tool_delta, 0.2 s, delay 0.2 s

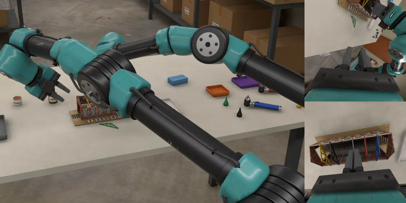R -144 698 1471, -7 98 18, 94 0 35, 2. L -273 605 1266, 64 67 37, 54 -74 39, 22. Camera 784, 1 45 90, 100 -1 0

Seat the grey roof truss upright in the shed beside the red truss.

R500500502499500502498 L500500500
